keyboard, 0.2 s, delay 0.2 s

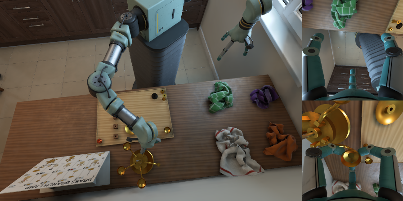R -38 853 106, -2 100 -6, 44 7 89, 34, tips 0 -29 132, 20 10 132, -21 11 132. L 401 614 553, 0 100 0, -75 0 -66, 142, tips 0 82 147, 71 -41 147, -71 -41 147. Base. Camera 1010, -2 92 39, 100 2 0

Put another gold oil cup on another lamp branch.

R> a14 w2 x15
